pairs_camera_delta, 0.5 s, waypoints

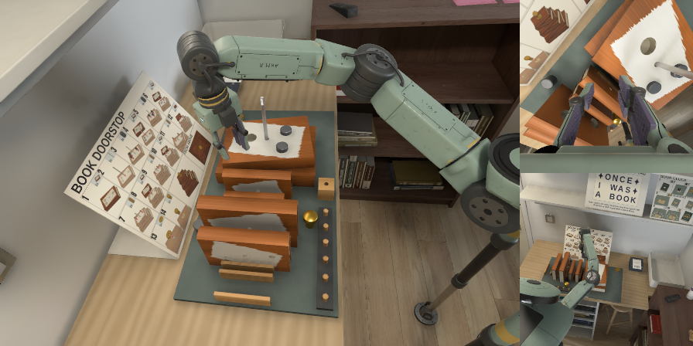R -65 -64 765, 19 61 77, 76 -59 28, 41. Base. Camera 1570, -10 -65 -76

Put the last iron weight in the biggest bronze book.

position x=-84 y=+118 z=-30 rotation rx=-9.4 ry=-15.2 rz=-24.0 | base forward=+0 left=+0 turn_left=+0.0
